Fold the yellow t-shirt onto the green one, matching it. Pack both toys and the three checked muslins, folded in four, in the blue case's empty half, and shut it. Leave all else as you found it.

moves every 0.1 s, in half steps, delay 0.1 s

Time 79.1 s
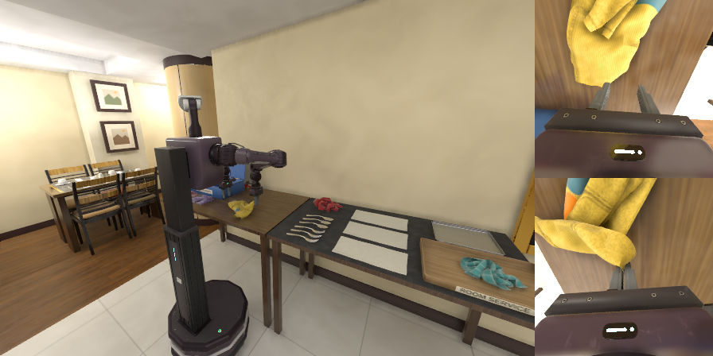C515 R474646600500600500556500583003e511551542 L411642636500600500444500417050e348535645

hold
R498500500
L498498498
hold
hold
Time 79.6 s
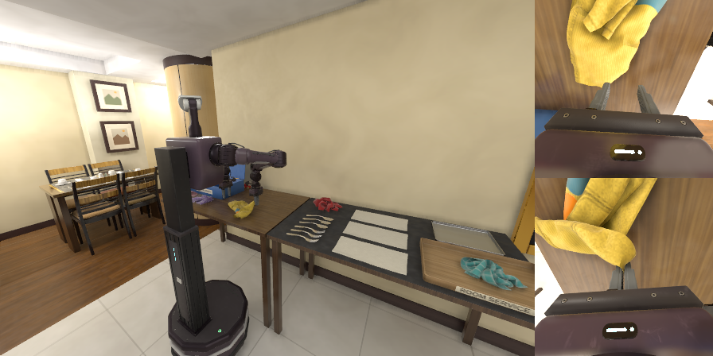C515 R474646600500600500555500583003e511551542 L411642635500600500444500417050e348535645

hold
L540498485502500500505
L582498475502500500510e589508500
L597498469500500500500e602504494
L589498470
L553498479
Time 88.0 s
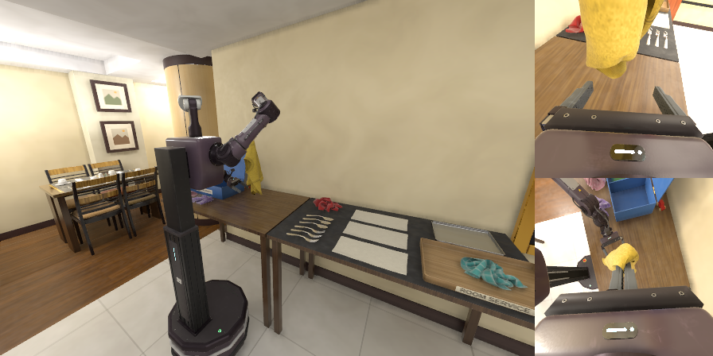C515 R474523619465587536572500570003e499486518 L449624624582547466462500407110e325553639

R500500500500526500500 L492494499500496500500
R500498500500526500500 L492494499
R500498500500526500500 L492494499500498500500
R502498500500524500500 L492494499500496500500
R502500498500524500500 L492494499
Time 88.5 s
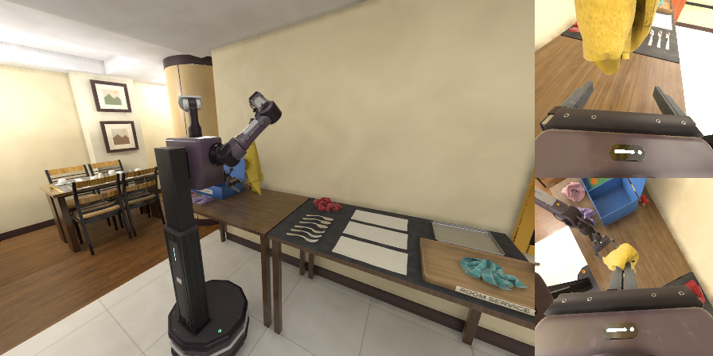C515 R474523620475587543587500550003e500487517 L447622625583547469465500406110e322552637

R500498498502526500500 L492494499500498500500
R500498498500526500500 L494494499500496500500
R502498498500526500500e492492501 L494494497
R500498500500526500500 L492494497500498500500
R500498498500526500500 L492492499500496500500
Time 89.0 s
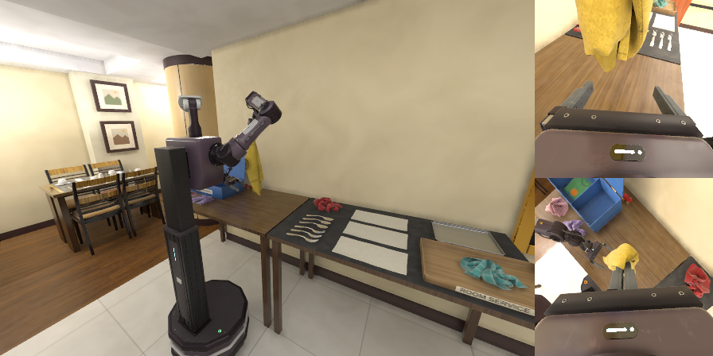C515 R475523620487587548596500527003e500487516 L445621625584547472468500405110e319552636

R502498498500526500500 L492492499
R502498498502526500500e488486502 L492494499500498500500
R502498498500526500500e480480497 L492494499500496500500
R501498496500524500500 L492494497
R500498498500524500500 L492494497502498500500
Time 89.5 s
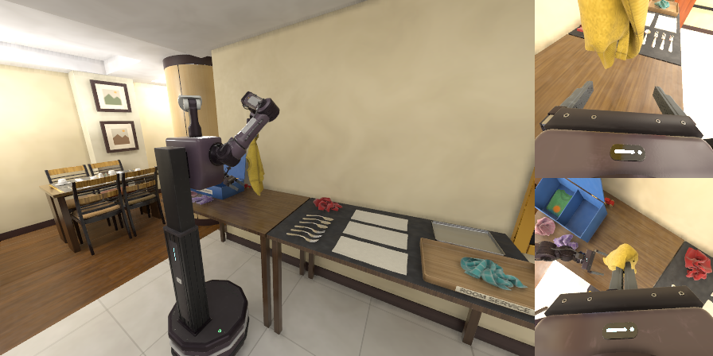C515 R475523621500587550600500500003e496483516 L442619625584547474471499404110e316551635

R502500498500526498500 L492494499502496500500
R502500498500526498500 L494494499500496500500
R501498496502526500500e477482505 L494494499
R503498496502526500500e472476500 L492494499500498500500
R503498494500526500500 L490494497500496500500
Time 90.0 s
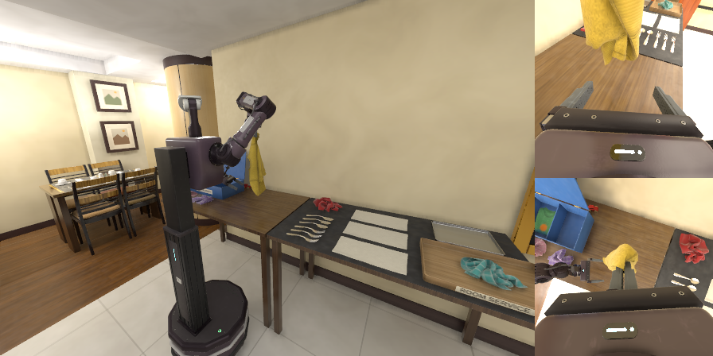C515 R476523621511586549597500478003e491479517 L441618626585547477474500404110e314550633

R501498496500526500500 L492494497500496500500
R503498496500524500500 L494494499500496500500
R503500496500514500500
hold
hold
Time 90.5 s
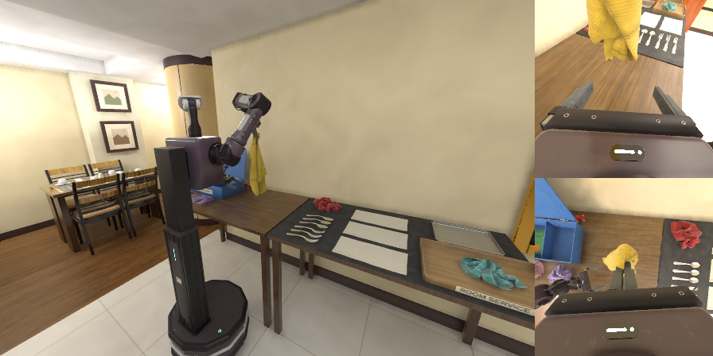C515 R476523621520587546592500460003e488477520 L439617626586547479477499403110e312549632

hold
R501498496
hold
R500498498
hold
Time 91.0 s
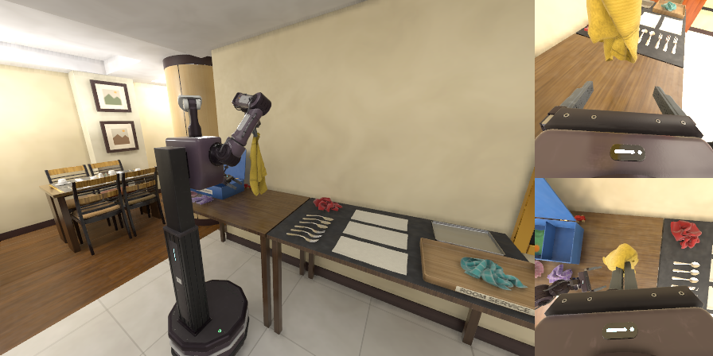C515 R476523621520587546592500460003e488477520 L439617626586547479477500403110e312549632

R501498496
hold
hold
hold
hold
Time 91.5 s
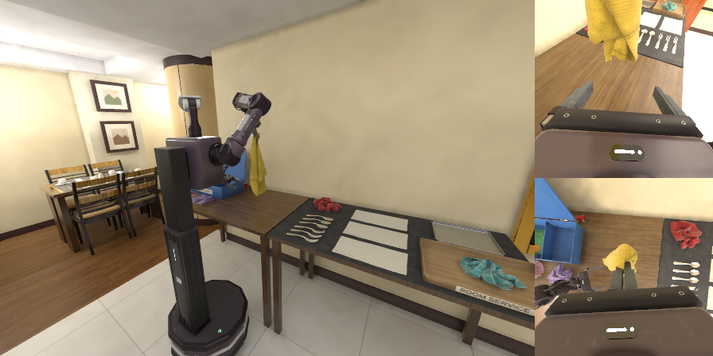C515 R476523621520587546592500460003e488477520 L439617626586547479477500403110e312549632

hold
hold
R501498496
hold
hold
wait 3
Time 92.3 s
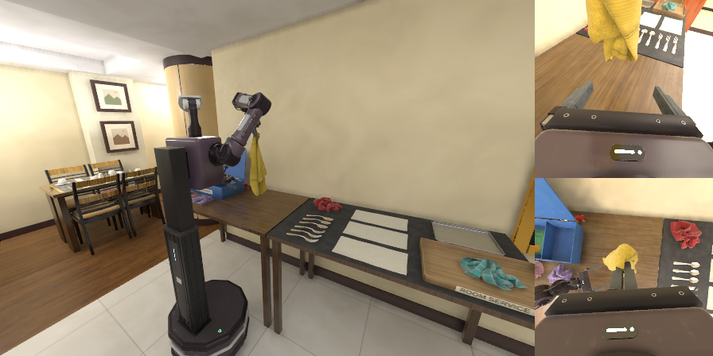C515 R476523621520587546592500460003e488477520 L439617626586547479477500403110e312549632

hold
hold
hold
hold
L509492479500486498496
L518486460501474494492
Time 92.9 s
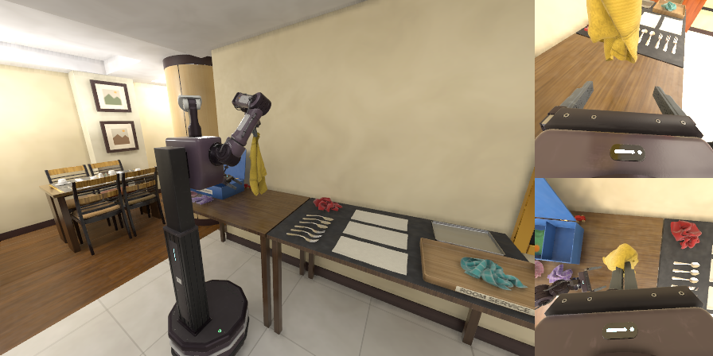C515 R476523621520587546592500460003e488477520 L440617624587547483481500402110e312550632

L521484452501470494500
L520484454501468494488
L520484454501468494500
L520484456501468494496
L518484456503468494500
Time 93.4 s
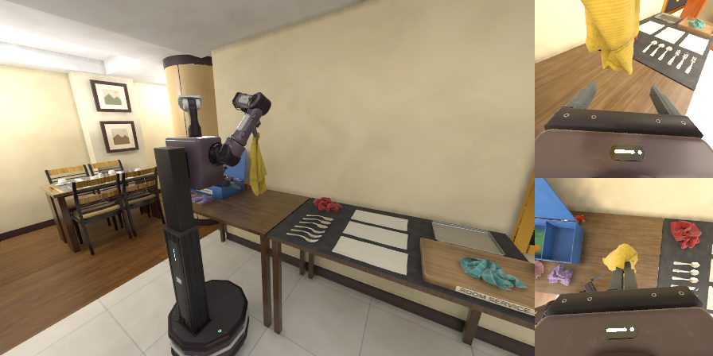C515 R476522621520587546592500460003e488477520 L445612612590541510511500401094e316558633

L518484456503468494496e559566508
L518482456501468494500
L514486457501470494500
L506494473500482498500
hold
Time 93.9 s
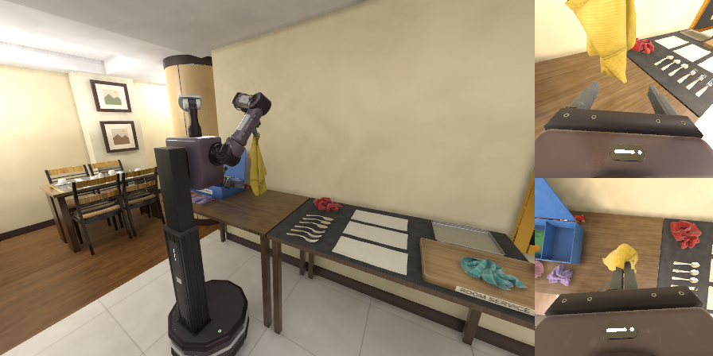C515 R476523621520587546592500460003e488477520 L449609602586538533536500407090e332578630

L500498498
hold
hold
L501492510500512498494
L499486520500526500488
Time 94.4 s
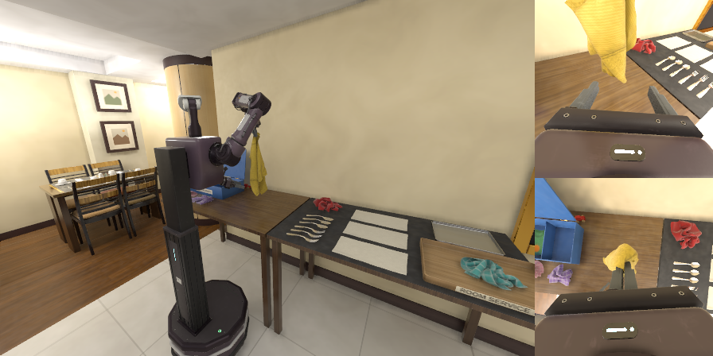C515 R476523621520587546592500460003e488477520 L450608604588537528530500405090e330575632

L495486525500532502500
L490488527500534502488
L490488527499534504500
L493486525499532504494
L495486525499532504500
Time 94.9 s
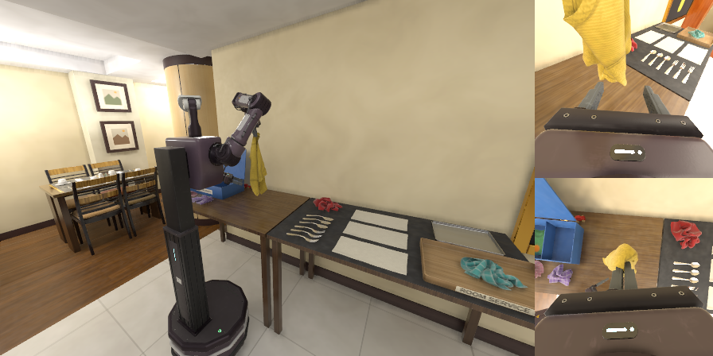C515 R476523621520587546592500460003e488477520 L448605611592539503503501400066e315555633

L493488525499532504494
L492486527500532502500
L494486527500532502497
L505490523500534502500
L518492519500534502500e539490525
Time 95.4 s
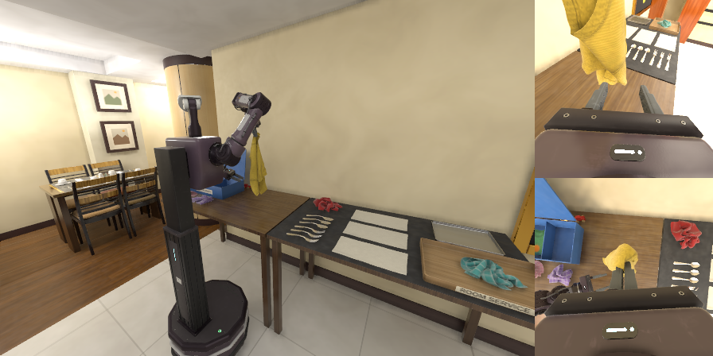C515 R476522621520587546592500460003e488477520 L447602619588541474472500404057e314548634

L524494517502534500500e552486531
L524494517502534500495e556490530
L522494517500534502500
L522492517500534502500
L520492519502532500500
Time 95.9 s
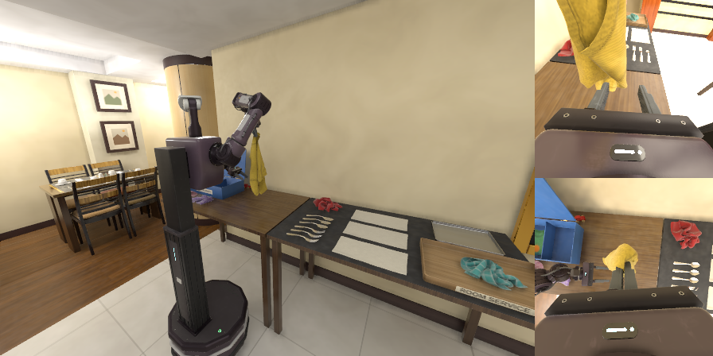C515 R476523621520587546592500460003e488477520 L453600625574542447442500418052e330545641

L518494517502530500500
L511496508500518502500
L504496501500506500497
hold
hold
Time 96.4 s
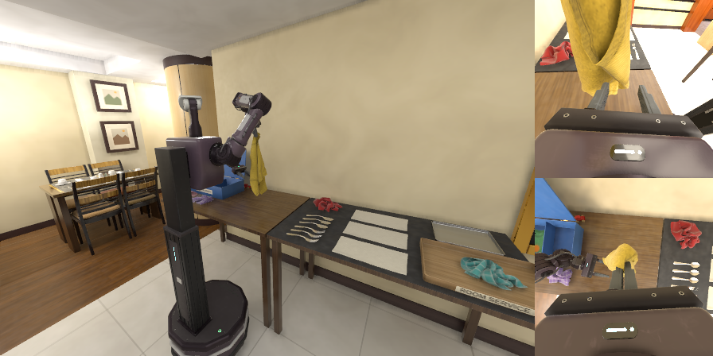C515 R476523621520587546592500460003e488477520 L456599628566542437431500428052e338544644

hold
hold
hold
hold
hold
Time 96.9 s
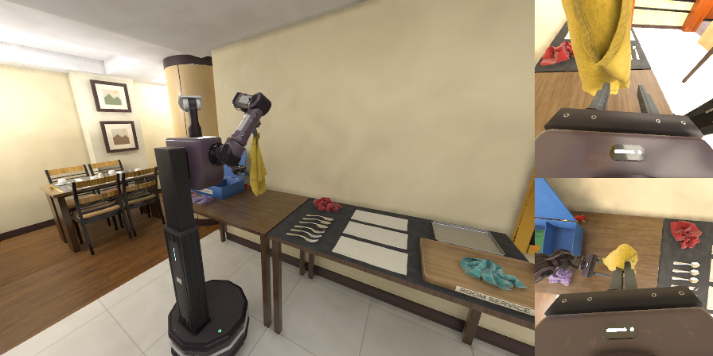C515 R476523621520587546592500460003e488477520 L456599628566542437431500428049e338544644

hold
hold
hold
hold
hold
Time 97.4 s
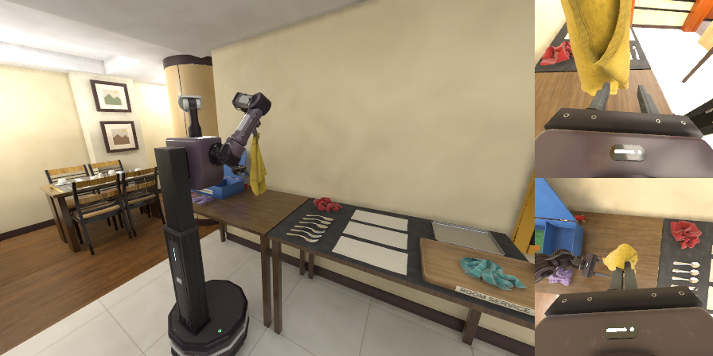C515 R476523621520587546592500460003e488477520 L456599628566542437431500428049e338544644

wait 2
L514512484
L528524472
L533520468
L532510470
L528508470
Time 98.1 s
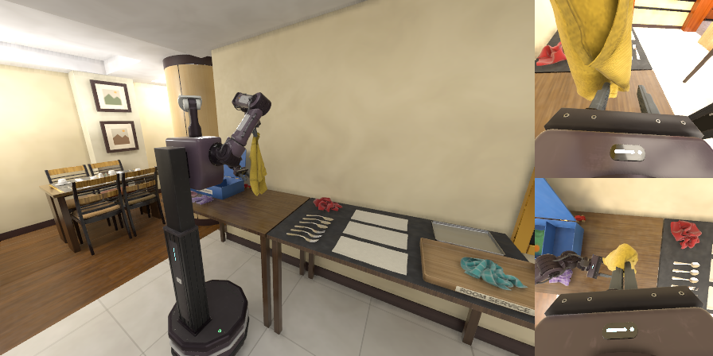C515 R476523621520587546592500460003e488477520 L462603622566542437431500428049e344547645

L526506471
L515504482
hold
hold
L498498498500500500460
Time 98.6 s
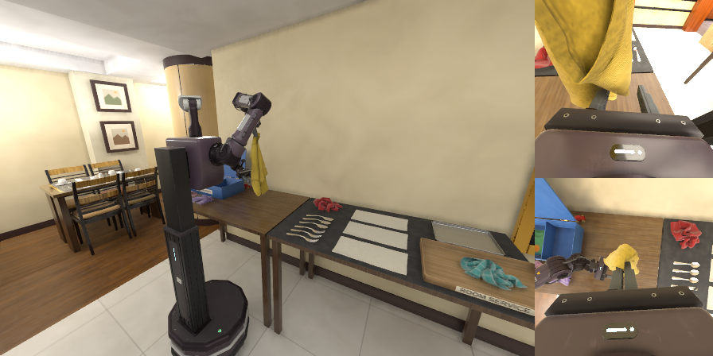C515 R476523621520587546592500460003e488477520 L466605618566542437431500428049e347549645

L498498498500500500460
L500498498500500500460
L500498498500500500460
L501498496500500500471
hold
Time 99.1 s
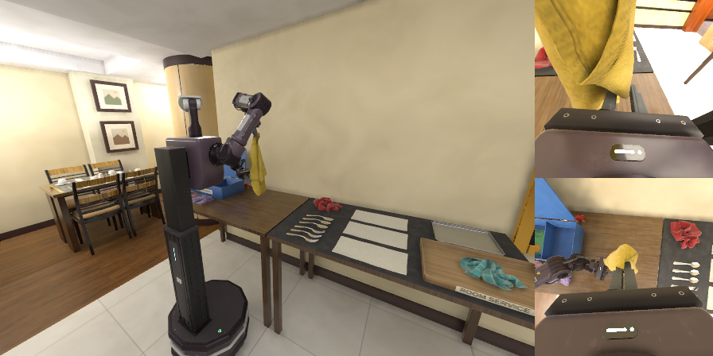C515 R476523621520587546592500460003e488477520 L466605618566542437431500428009e347549645

hold
hold
hold
hold
hold
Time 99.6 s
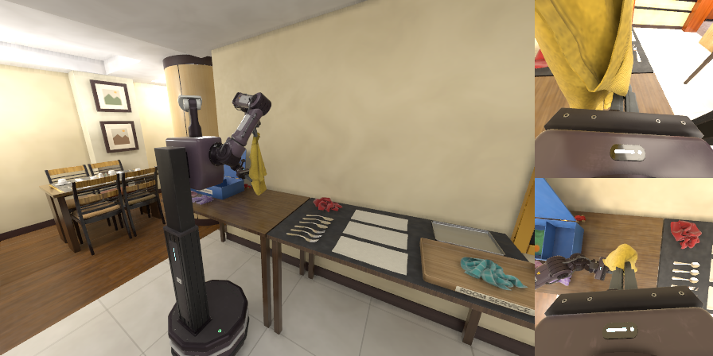C515 R476523621520587546592500460003e488477520 L466605618566542437431500428003e347549645

hold
hold
hold
hold
hold
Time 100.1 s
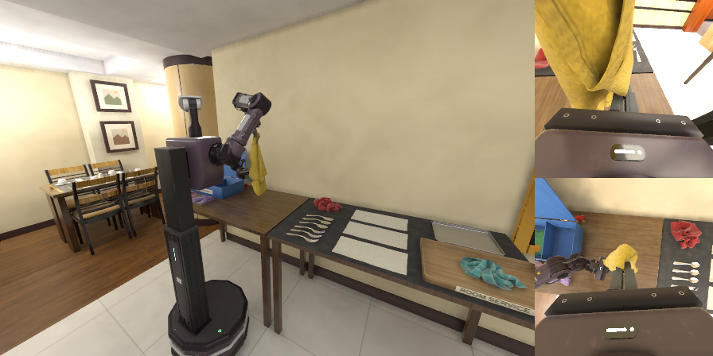C515 R476523621520587546592500460003e488477520 L466605618566542437431500428003e347549645

R507508491498486500500 L482478514507498507500
R516518484496472501500e529516480 L466458528514496516500
R519522478496468501500 L461452531516494518500
R519522478496466501500 L464454529516494518500e480444497
R519522480494466501500 L463452533516496518500
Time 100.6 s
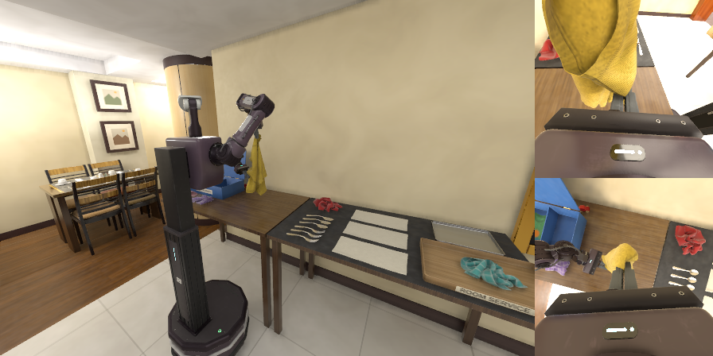C515 R479527618510588546598499480003e495481514 L459597624563554444434499425003e341538645

R521522483494466501500 L461452533514496518500
R519522482494466501500 L461452533514494518500
R517520482496468501500 L463452531514496516500
R516520486498468500500 L468454528514496516500
R514524490502468500500e515516490 L475456521512496518500
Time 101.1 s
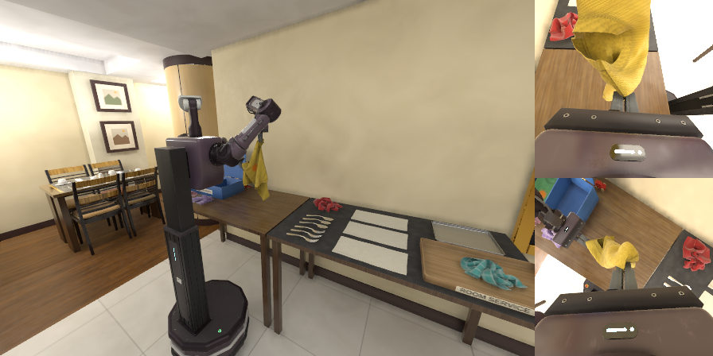C515 R485533614495590543599500512003e501487510 L449584634555571456438500422003e336525642

R513524494504468503500 L479458519512498518500
R513522494504468503500 L481458520512498516500
R513524494504468503500 L479458519512496516500
R511524491502468502500 L477458519512496516500
R511522491502468500500 L477458517510498515500e522452487
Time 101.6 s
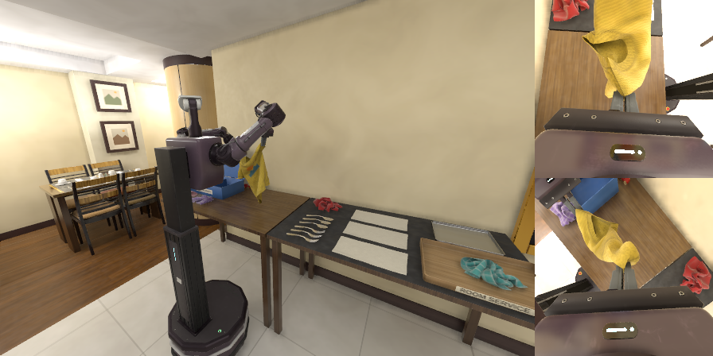C515 R489540612480589541591501542003e505492508 L443572640544583467441499420003e339515640

R511522493504468501500 L479456519510498515500
R511524493504468503500 L479456519512498516500
R513524492504470503500 L477458519512496516500e529448480
R511524491504468501500 L477456519512496516500e528440472
R511524491502468500500 L477456519512498516500e533438468
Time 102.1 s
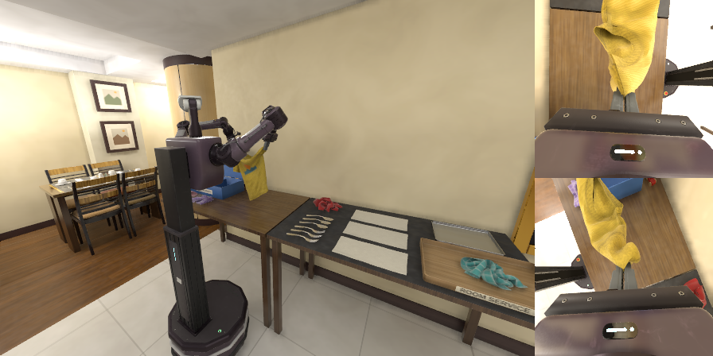C515 R493547611467588535574500568003e507495508 L438560646532592477443499418003e344500634

R511522491502468502500e504506527 L477456521512496516500e535438462
R507526495504470503500 L479458519512496516500e538442461
R494542503507482507500 L495466505508498513500e541452463
R478556513508494513500 L511476491507500509500e543462467
R470562516510500515500 L518482484507500509500e543470467
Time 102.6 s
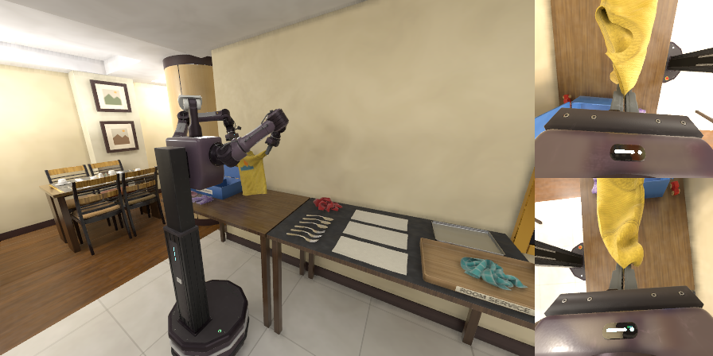C515 R493557611455584530555500583003e511501512 L434550650520597486445500417003e353485624

R468560516512502516500 L518480484505500509500e544476472
R468560516512502518500 L516480484505500507500e544480476
R467562518512500518500 L516480484505498507500e544480472
R467562520512500516500 L516482486505498507500e547478466
R467560520512500516500 L516480488505500507500
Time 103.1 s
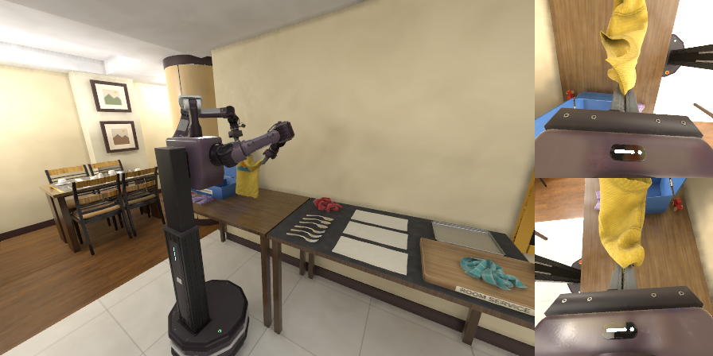C515 R485575616443573538555500583003e517515511 L440544646512599492445500416003e363479615

R467560518512500516500 L516480486505500507500
R467562518512502516500 L516480486505500509500
R467562518512502516500 L516482486505500509500
R467560518512500518500 L516480486505500507500e550492456
R469560518510500517500 L514480486505500507500e549490450
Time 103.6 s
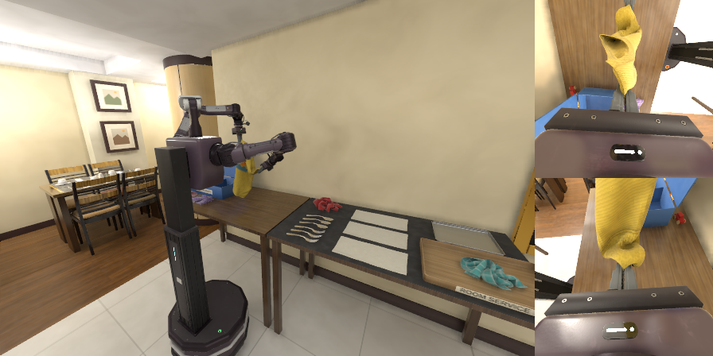C515 R477593622433559545555500583003e520529515 L446539643504600497445499417003e375475605

R470556516510500515500 L512482485505500507500
R481532509 L507488491503500505500
R492510503502502502500 L498496498
hold
hold
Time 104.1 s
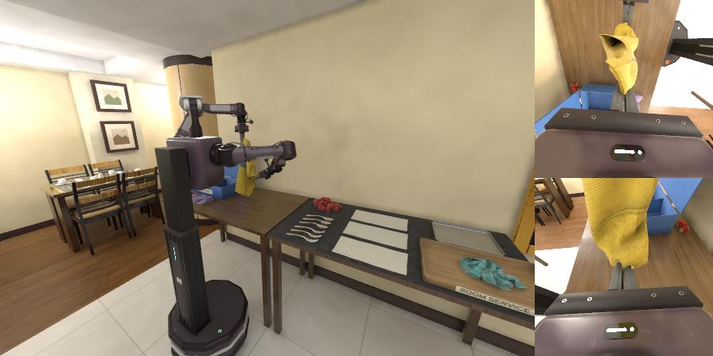C515 R473602625428550548556500583003e521536517 L449536641499600500445499417003e380474598

hold
hold
R498498500 L496500499
R496498501 L494502499
hold
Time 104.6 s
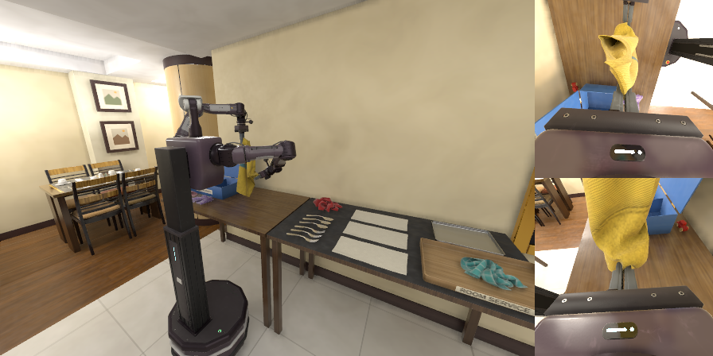C515 R473602625428550548556500583003e521536518 L448536641500600500445500417003e380474599

hold
hold
hold
hold
hold
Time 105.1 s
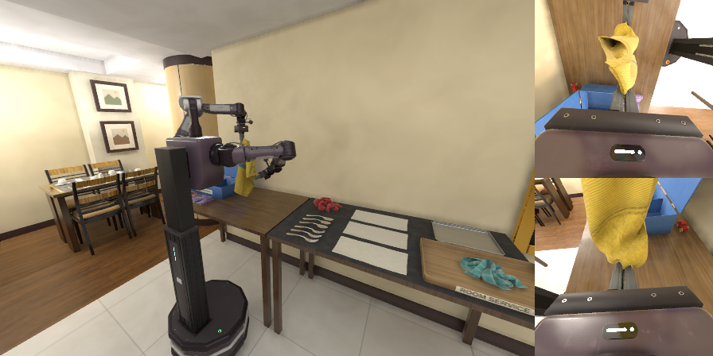C515 R472602625428550548556500583003e521536518 L448536641500600500445499417003e380474599

hold
hold
hold
hold
R496498499500498500538
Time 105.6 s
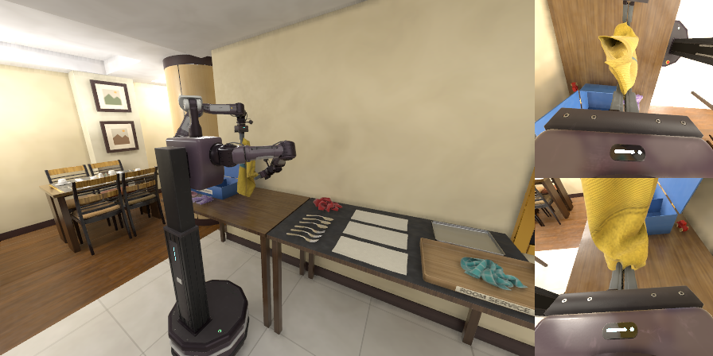C515 R472602625428550548556500583003e521536518 L448536641500600500445499417003e380474599

hold
hold
hold
hold
hold
